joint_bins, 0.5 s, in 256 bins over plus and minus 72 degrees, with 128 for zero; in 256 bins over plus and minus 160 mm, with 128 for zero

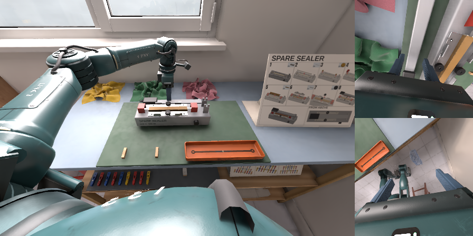R joints 143 70 -107 110 -61 115 -137, 337 -341 305, 0 1 -100, 0 -100 -1, 110. L joints 93 31 -93 65 -87 90 -37, 586 222 83, -1 0 -100, -95 -33 1, 48. Torso joints 248. Base. Head 18 45. Camera 107 25 438, 67 22 -71, 31 -95 0

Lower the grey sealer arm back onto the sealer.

128 128 128 128 128 128 128 255 126 128 127 128 127 125 129 110 128 128 128 128 128 128
